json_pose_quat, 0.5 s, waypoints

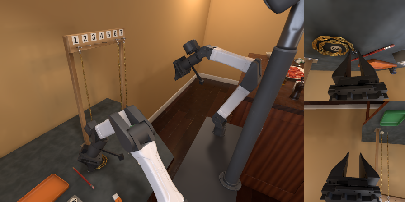R 372 -359 1105, 73 -16 -66, 17 98 -6, 32. L 535 226 796, 40 37 -84, -66 75 1, 23. Camera 30 572 1497, 42 -76 -50, -86 -50 4
{"right": {"position": [0.372, -0.359, 1.105], "rotation": [0.407, 0.065, 0.909, -0.061], "gripper": 0.032}, "left": {"position": [0.535, 0.226, 0.796], "rotation": [0.264, -0.340, 0.897, 0.104], "gripper": 0.023}}

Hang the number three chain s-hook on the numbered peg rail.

{"right": {"position": [0.372, -0.359, 1.106]}, "left": {"position": [0.535, 0.226, 0.794], "rotation": [0.270, -0.340, 0.895, 0.102]}}
